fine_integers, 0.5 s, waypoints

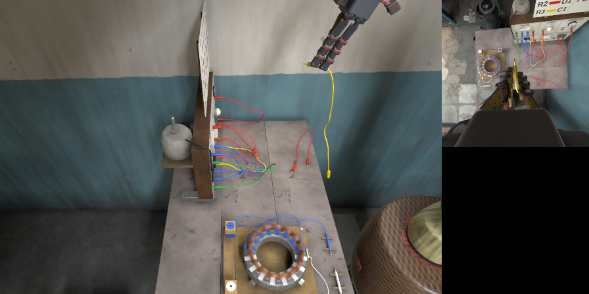R 430 -234 584, 36 12 -93, 9 -99 -9, 9. Base. Camera 596 461 984, 10 -68 -73, -99 -11 -3
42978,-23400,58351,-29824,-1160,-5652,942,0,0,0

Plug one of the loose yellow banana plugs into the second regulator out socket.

43773,-30830,48874,-29686,-1106,-4920,0,5,-2,0
